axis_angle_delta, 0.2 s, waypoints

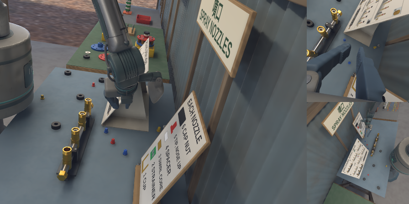R 488 -264 1007, 17 58 -80, 99 -8 15, 20. Base. Camera 317 -1025 1460, 29 82 -48, 96 -24 16

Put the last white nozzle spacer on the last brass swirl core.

position: 3.3 2.0 -2.3; rotation: 0.41 -0.10 -0.91 19.8
base: 0.0 0.0 0.0
